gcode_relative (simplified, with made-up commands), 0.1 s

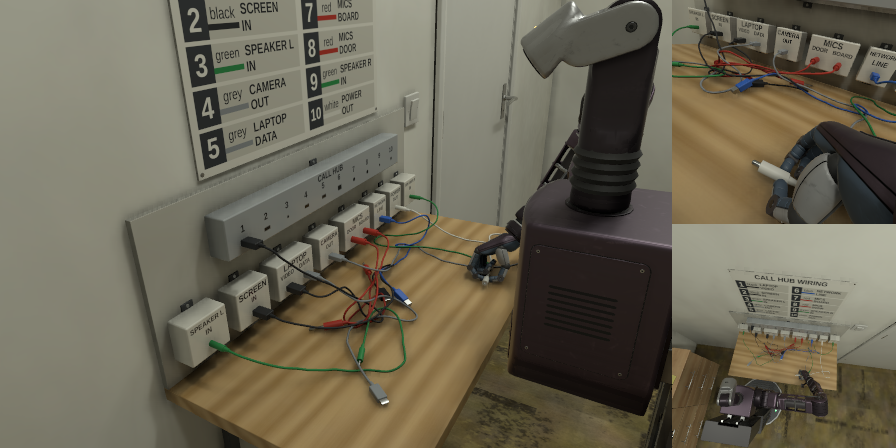R 265 -359 859, -6 49 -87, 99 13 0, 2, tips 15 28 90, 16 48 91, 6 37 62, -8 34 55, -18 33 50. Base. Camera 7 600 1422, 51 -77 -40, -84 -53 -5

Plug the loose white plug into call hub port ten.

G91 G1 X-0.3 Y0.0 Z0.7 A0.0 B0.0 C0.0 S0.3
M100 (thumb) 0.6 2.6 -2.7
M100 (index) 0.4 -2.5 -2.9
M100 (little) 0.6 0.5 -1.0
